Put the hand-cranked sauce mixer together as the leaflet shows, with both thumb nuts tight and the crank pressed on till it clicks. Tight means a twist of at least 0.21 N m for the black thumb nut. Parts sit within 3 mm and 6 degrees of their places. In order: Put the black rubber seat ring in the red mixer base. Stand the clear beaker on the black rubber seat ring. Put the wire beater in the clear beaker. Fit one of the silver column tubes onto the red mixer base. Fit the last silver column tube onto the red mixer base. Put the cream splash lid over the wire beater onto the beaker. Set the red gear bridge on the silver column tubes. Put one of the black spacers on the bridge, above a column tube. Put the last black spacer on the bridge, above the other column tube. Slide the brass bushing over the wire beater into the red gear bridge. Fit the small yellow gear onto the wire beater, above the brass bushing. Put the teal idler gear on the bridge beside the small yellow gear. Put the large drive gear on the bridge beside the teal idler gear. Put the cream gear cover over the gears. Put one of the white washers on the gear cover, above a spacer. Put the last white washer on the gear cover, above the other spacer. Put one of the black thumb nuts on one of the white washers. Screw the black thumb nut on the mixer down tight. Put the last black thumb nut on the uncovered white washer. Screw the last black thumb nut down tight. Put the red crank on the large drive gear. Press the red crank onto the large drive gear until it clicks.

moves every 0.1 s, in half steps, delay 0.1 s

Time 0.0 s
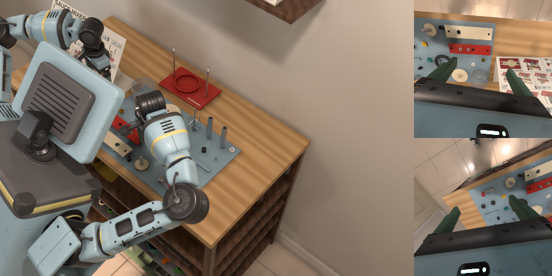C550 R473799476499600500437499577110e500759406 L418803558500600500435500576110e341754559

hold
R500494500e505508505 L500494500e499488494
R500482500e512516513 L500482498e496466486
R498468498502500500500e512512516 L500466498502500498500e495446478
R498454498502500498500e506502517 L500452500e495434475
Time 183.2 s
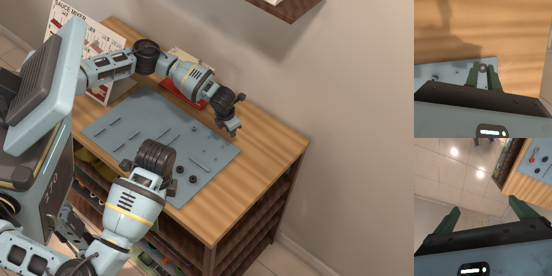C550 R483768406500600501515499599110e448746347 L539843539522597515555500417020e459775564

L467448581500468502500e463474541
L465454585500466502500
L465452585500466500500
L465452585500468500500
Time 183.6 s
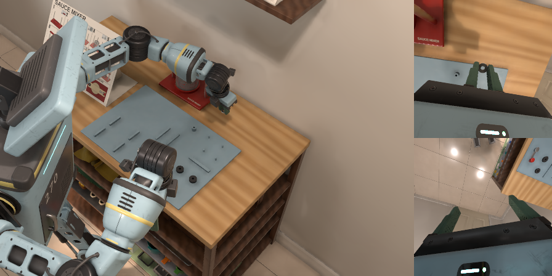C550 R483768406499600501515499599110e448746347 L532831557517597520574501433020e451769573

L465454583500468502500
L467456583500468502500
L467456585500468500500
L465460585502466500500
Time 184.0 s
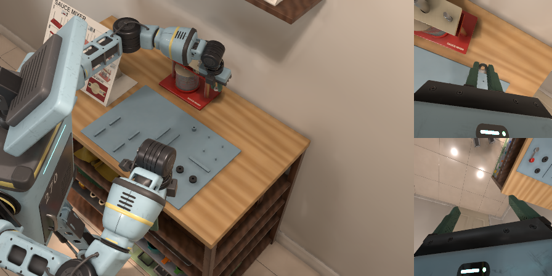C550 R483768406500600501515499599110e448746347 L523819578511597523590501456020e441766581

L468468579502466500500
L474484564500470500500
L482498545500476500500
L490508528500484500500
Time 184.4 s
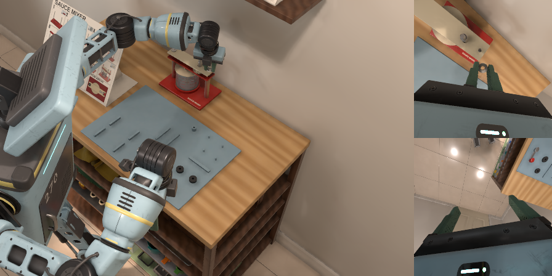C550 R483768406500600501515499599110e448746347 L517814593506597525597500477020e437765583

L496510513502492502500
L499506504
L500502500500500500500
hold
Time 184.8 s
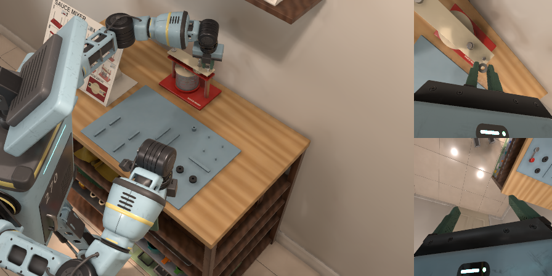C550 R483768406500600501515499599110e448746347 L516815596503596527599501485020e437765583

hold
hold
L502504516
L506510527
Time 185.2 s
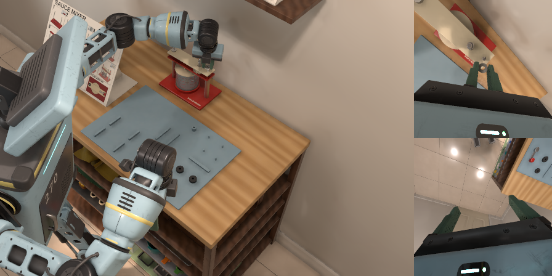C550 R483768406500600501515499599110e448746347 L516816597503596526599501484020e437765583

L505512522
L501512510
L501510504
L500508502
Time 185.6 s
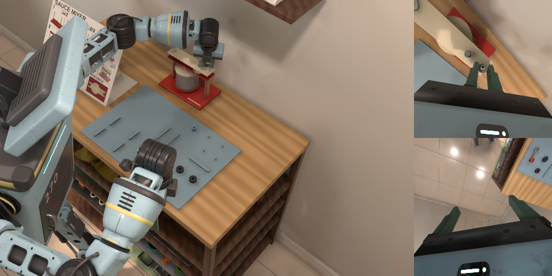C550 R483768406500600501515499599110e448746347 L517818601503596526599501485020e438766583

L500510500
L500510498
L500506500
hold
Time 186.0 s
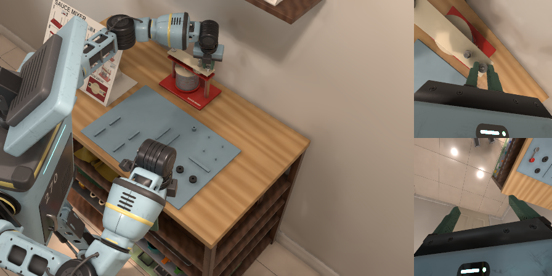C550 R483768406500600501515499599110e448746347 L517820601503596526599501484020e438766583

L500500500
hold
L500502500
L500508500e498494500
L500516500
L500514500
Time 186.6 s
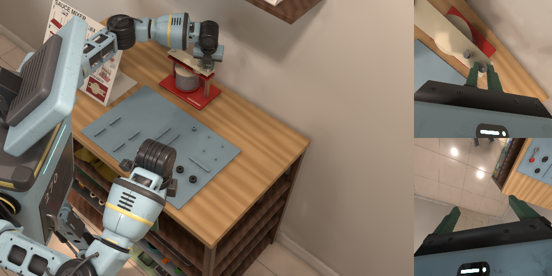C550 R483768406500600501515499599110e448746347 L517821601503596526599501484020e438766583

L500512500
hold
hold
hold
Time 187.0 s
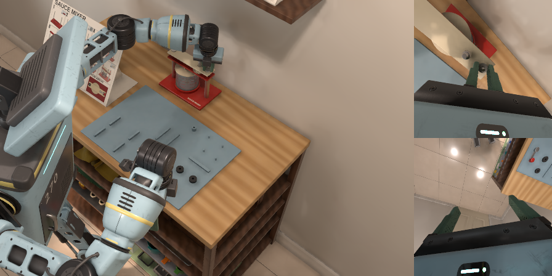C550 R483768406500600501515499599110e448746347 L517823601503596526599501484020e438766583

L500500500500500500517
hold
hold
hold
hold
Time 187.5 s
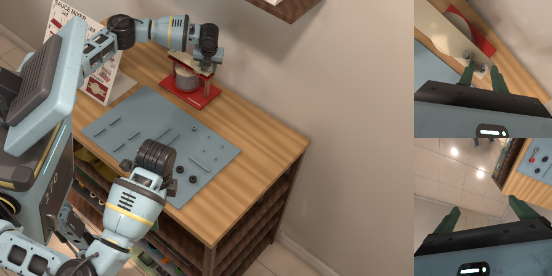C550 R483768406500600501515499599110e448746347 L517823601503596526599501484037e438766583

hold
L500486500
L500468500
L500452500
L499446496500498500506
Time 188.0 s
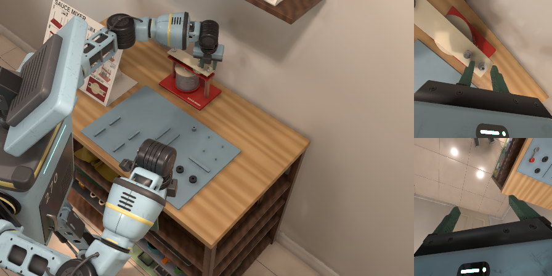C550 R483768406500600501515499599110e448746347 L517819601503596526599501484037e438766583

L493450479498484500500
L490458457494472501500
L486480441494466501500
L485504433494464501500
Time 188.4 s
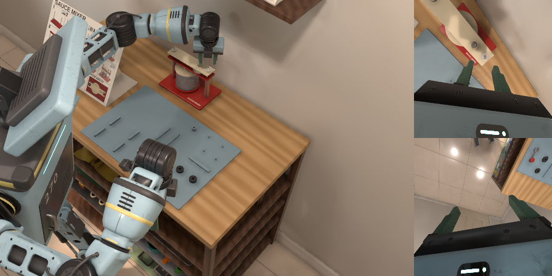C550 R483768406500600501515499599110e448746347 L515808595500597524600500499043e438763583

L482520428494464501500
L482528424494464499500
L479534422494464499500
L479536420494462499500e502504498
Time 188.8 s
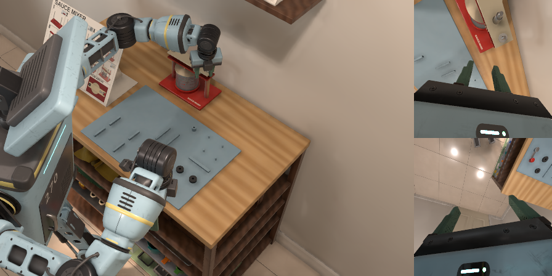C550 R483768406499600501515499599110e448746347 L511813578495598520596500526043e438764583

L481538418494462499500
L481538416494464497500
L479542416494464497500
L479536416494464497500
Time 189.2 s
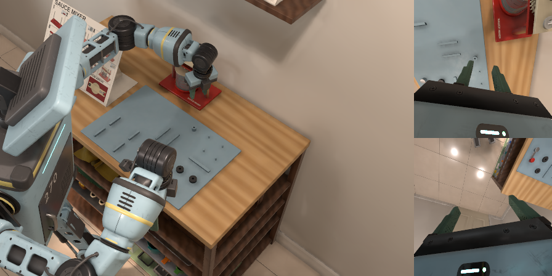C550 R483768406499600501515499599110e447746347 L506822560492599514586500552043e439766582

L481536416494464497500
L479538416495464497500
L479538416495462497500e518508487
L481538418495462497500
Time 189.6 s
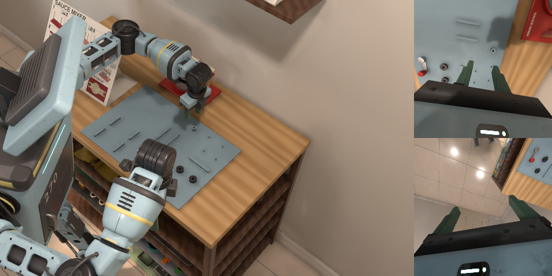C550 R483768406500600501515499599110e447746347 L502830541492599508568499573043e441770580

L481536418495464497500
L479536420495464495500
L481538422497464494500
L482538424497464494500
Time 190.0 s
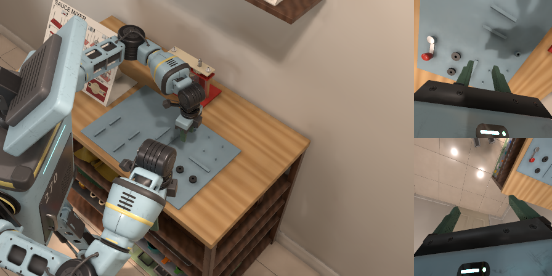C550 R483768406500600501515499599110e448746347 L497838524494600504545499589043e446773577

L482540428497464494500
L483542434497464494500
L487538447497468496500e519516477
L491532463497476496500e516512482
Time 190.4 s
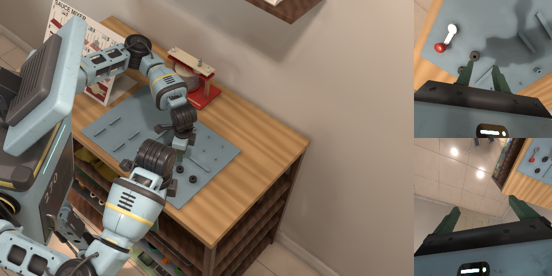C550 R483768406499600501515499599110e447746347 L493848507498600501517500599043e452779570

L495524478499484496500
L494520489500492500500
hold
hold
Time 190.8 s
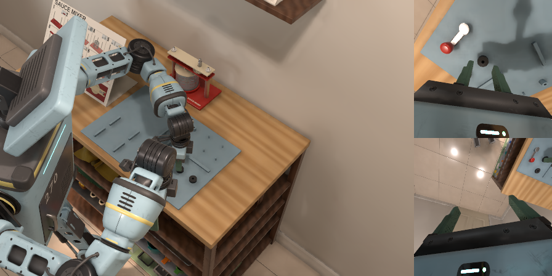C550 R483768406500600501515499599110e448746347 L492852504499600501509500600043e454781568

L500500500
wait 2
L502520500500500498500
L502540500
L500540502
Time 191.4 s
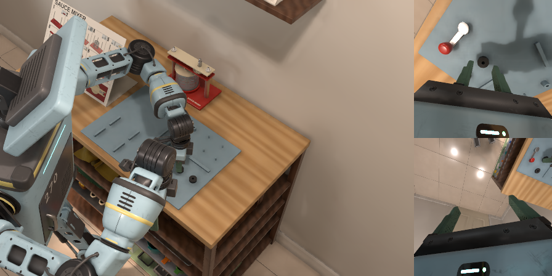C550 R483768406500600501515499599110e448746347 L492855504499600500509500600043e454781568

L500530502
L500522500
L500514500
L500506500
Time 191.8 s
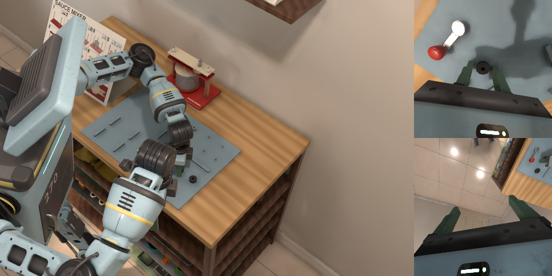C550 R483768406500600501515499599110e448746347 L492861504500600500509500600043e454785567

L500502500
hold
L500500500500500500477
hold
hold
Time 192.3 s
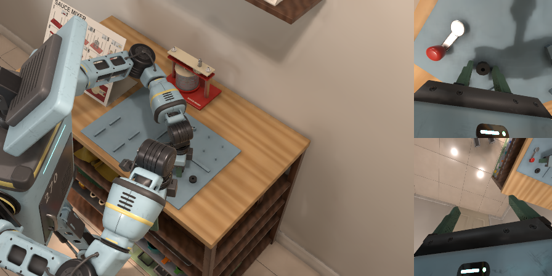C550 R483768406500600501515499599110e448746347 L492862504500600500509500600042e454785567

hold
hold
hold
L500480500
L501458504500496500500
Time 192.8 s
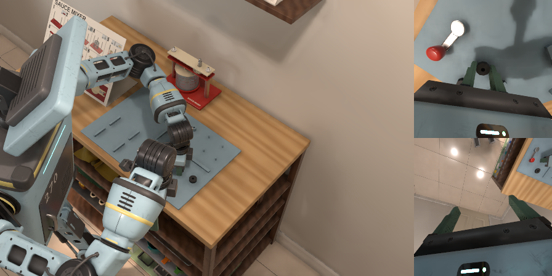C550 R483768406500600501515499599110e448746347 L492861504499600500509500600028e454785567

L499442520500484500500
L495436541500474500500
L494442557500468500500
L491454568500464502500
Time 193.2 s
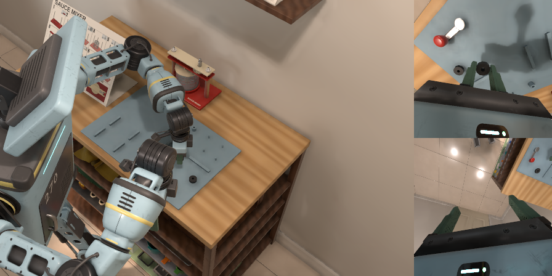C550 R483768406500600501515499599110e448746347 L492848510500600500495500600028e450780572

L492464574500464502500
L492468576500464500500e449470539
L493472580500464500500
L491474584500464500500
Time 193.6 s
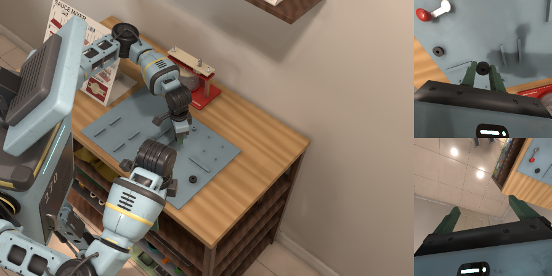C550 R483768406500600501515499599110e448746347 L490840526500600500468500595028e440774581

L489476584500464502500
L491472586500466500500
L491472586500466500500
L492472588500464500500
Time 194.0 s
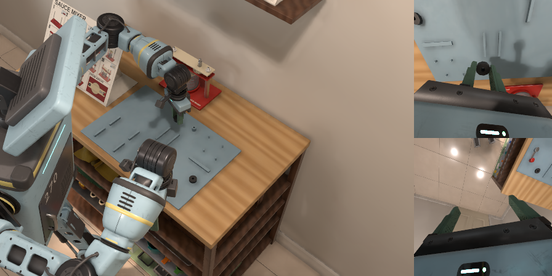C550 R483768406499600501515499599110e447746347 L488835545500600500443500582028e427769588

L492472588500464500500
L492472588500464500500
L490472590502464500500
L490474590502464502500
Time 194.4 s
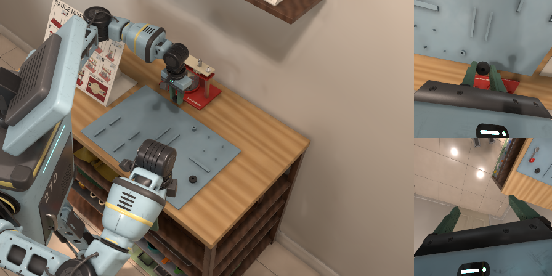C550 R483768406500600501515499599110e447746347 L486828568500600500421500561028e413765593

L492472588500464500500
L492472590500466500500
L490472588500466500500
L490474588500464500500
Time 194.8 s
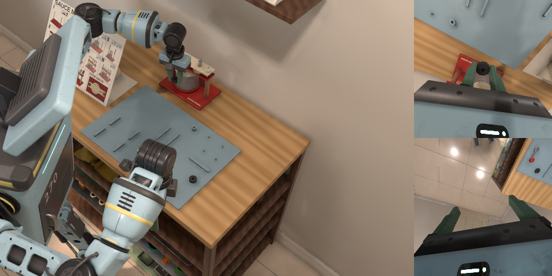C550 R483768406500600501515499599110e447746347 L484822585499600500409500541028e408763594

L491474586500464500500
L493472586502464500500
L491474584502464502500
L491474582500464500500
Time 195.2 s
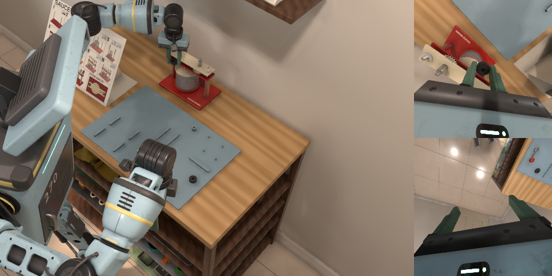C550 R483768406500600501515499599110e447746347 L482815606499600500401499510028e406762594

L493478580500466500500
L492480578502466500500
L492492574502464500500
L493504568500464500500
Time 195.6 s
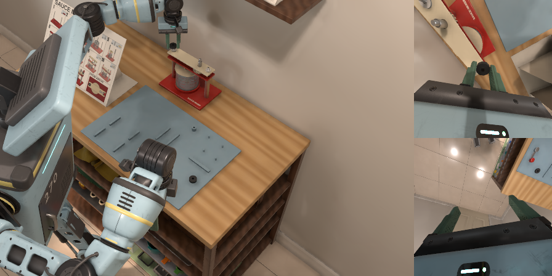C550 R483768406500600501515499599110e447746347 L480811622500600499401500486028e408763594

L495512553502470502500
L497514539502478500500
L499514522502486500500
L499512510500492500500
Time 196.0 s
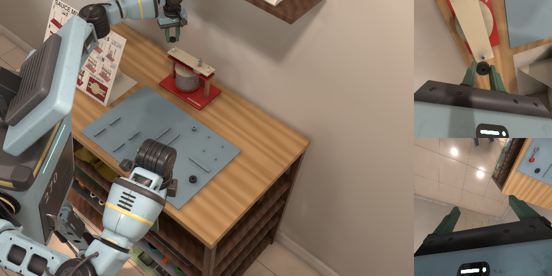C550 R483768406500600501515499599110e447746347 L479814632500600499406499466028e413764593

L501506504500496500500
L500502502
hold
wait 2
L506504485
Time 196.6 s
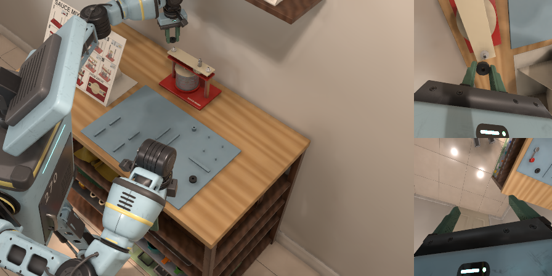C550 R483768406500600501515499599110e447746347 L479815633499600500407499464028e414764593

L510510472
L509512477
L503512490
L502510498
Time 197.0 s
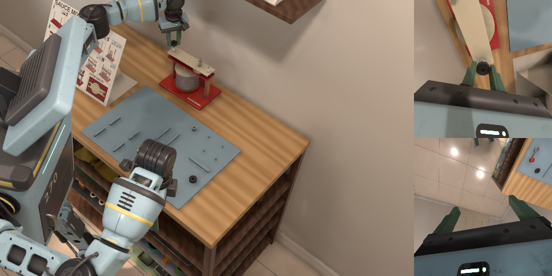C550 R483768406500600501515499599110e447746347 L481817629499600500407499464028e413764593

L500508500
L500510500
L500510500
hold
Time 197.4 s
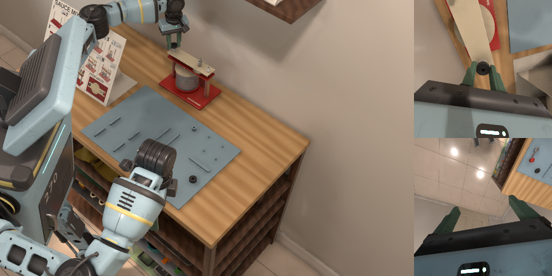C550 R483768406500600501515499599110e447746347 L481819629499600500407499464028e413764593

hold
hold
L500506500
L500510500
L500508500
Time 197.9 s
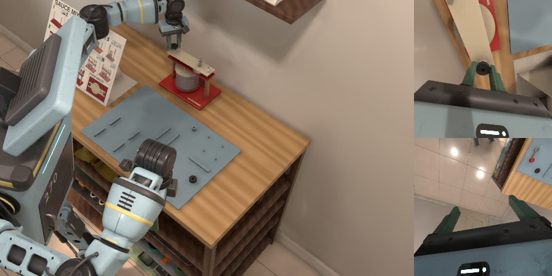C550 R483768406500600501515499599110e447746347 L481820629499600500407499464028e413764593

hold
hold
L500502500500542500500
L500502500500586500500
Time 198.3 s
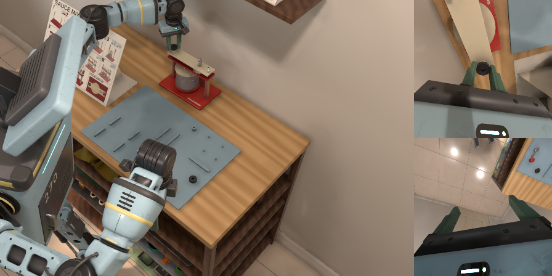C550 R483768406500600501515499599110e447746347 L481821629499600500405499468028e413764593

L500502500500602500500
L500502500502602500500
L500502500502602500500
L502502500500604500500
